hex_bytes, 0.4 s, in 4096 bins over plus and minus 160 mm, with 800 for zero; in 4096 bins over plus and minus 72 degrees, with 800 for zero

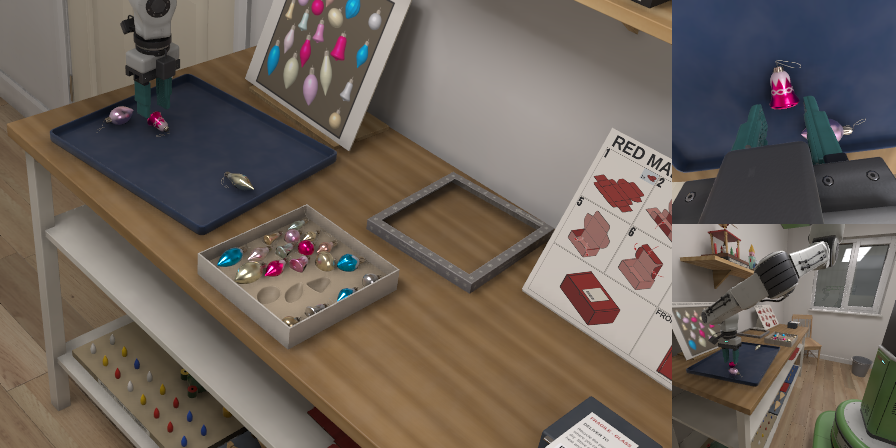R -265 1036 1781, 0 100 0, -64 0 -77, 40. Base. Camera 1087, 5 59 81, 100 -9 0

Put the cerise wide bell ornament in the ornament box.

80380B8F280480E7FF9E1800800800
